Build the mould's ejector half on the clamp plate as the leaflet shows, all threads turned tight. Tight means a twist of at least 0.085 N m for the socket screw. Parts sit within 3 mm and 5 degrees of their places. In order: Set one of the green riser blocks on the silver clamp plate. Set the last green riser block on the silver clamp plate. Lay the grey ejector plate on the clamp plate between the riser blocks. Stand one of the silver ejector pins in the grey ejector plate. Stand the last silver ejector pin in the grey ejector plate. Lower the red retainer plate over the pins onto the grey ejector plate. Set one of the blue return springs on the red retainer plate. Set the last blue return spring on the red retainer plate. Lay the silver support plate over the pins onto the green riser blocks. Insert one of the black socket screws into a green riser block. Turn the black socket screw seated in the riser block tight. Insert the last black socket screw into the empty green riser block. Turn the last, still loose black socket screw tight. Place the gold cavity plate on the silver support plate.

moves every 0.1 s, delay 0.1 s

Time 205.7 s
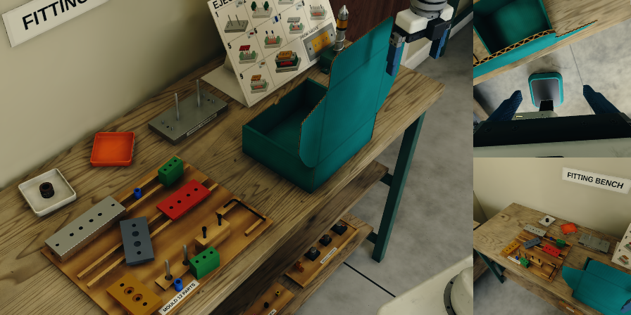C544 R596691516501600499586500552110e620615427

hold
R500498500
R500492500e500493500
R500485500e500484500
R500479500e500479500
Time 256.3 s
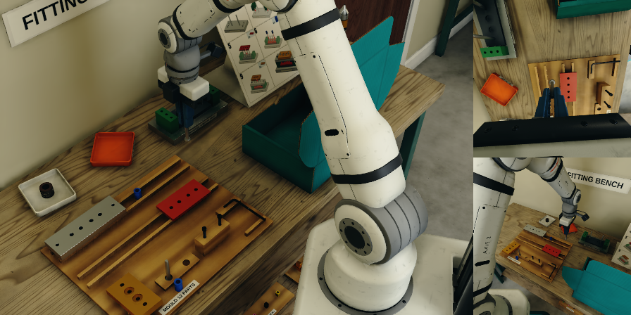C544 R476722508500600499574499433006e522603452

R499499553
R499498553
R498498553
R498499552
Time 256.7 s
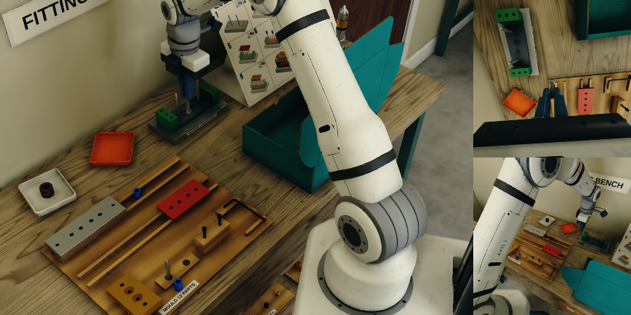C544 R475721531500600499574499433006e520614465

R499500552
R499501553
R498505551
R498521538
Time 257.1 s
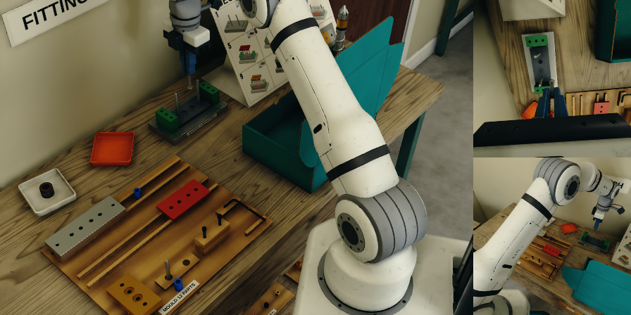C544 R474722554500600499574499433006e518630479

R499537524
R499544511
R500543504
R500533500
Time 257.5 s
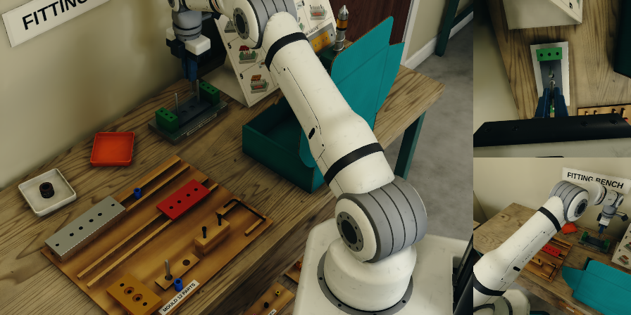C544 R474740561500600499574499433006e516644486

R500521499
R500509499
R500503500
R500500500
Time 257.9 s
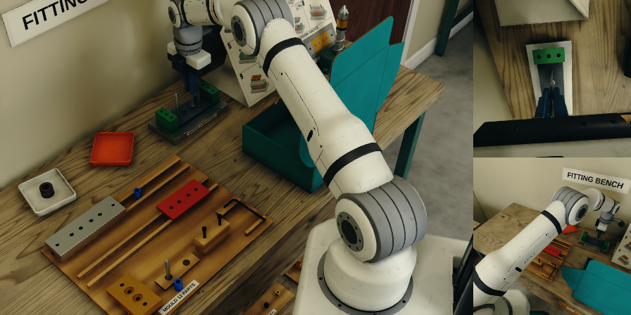C544 R474746560500600500574500433006e515647487

hold
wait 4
R500499499
hold
hold
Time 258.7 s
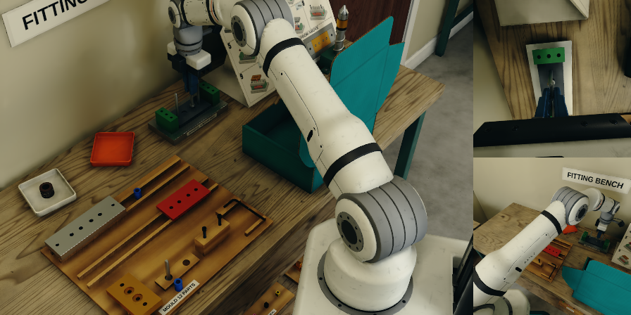C544 R474746560500600500574500433006e515647487

hold
R501500501
R501501501
R500503501
R500504500
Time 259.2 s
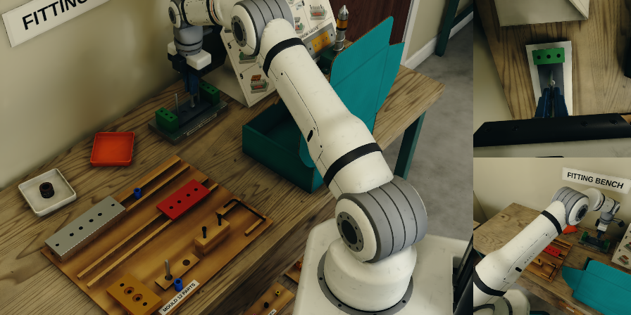C544 R474746561500600500574500433006e515648487

R500505500
R500504500
R500503500
hold
